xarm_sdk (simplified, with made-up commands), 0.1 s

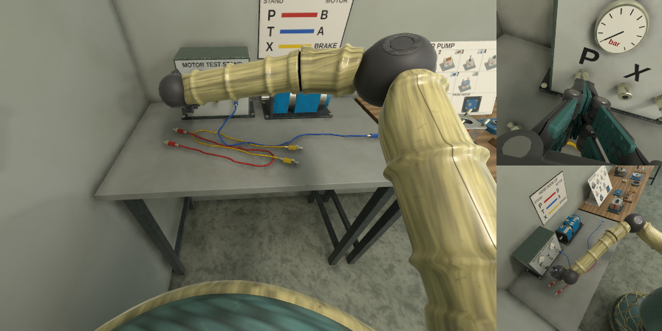R 754 426 969, 79 30 -54, 36 -93 0, 0. Camera 129 23 1322, 69 20 -70, 29 -96 0
arm.set_servo_cartesian([753.7, 425.6, 968.6, -179.9, -57.4, 20.8])
arm.set_gripper_position(0)

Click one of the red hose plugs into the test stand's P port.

arm.set_servo_cartesian([750.4, 423.5, 970.4, -179.9, -57.4, 20.8])
